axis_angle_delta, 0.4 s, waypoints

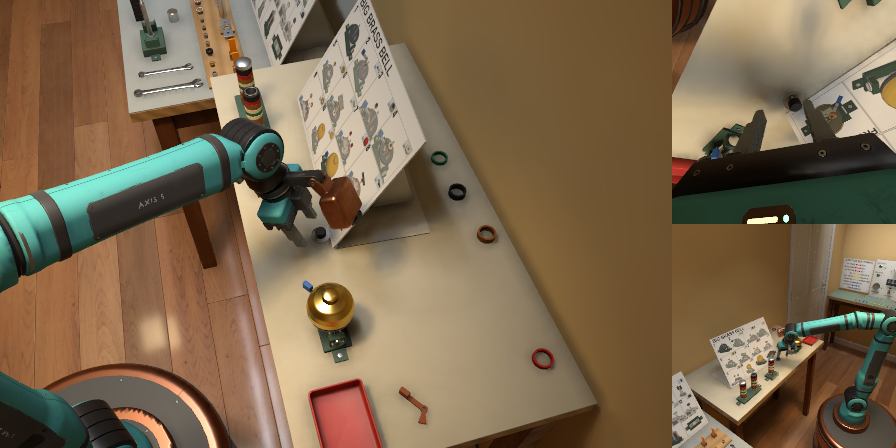R 584 28 53, 28 -20 -94, 76 64 9, 53. Camera 266 -535 959, 33 48 -81, 82 -57 0

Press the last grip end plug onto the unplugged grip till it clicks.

position: 1.2 -0.1 -0.4; rotation: -0.60 -0.51 0.62 30.1
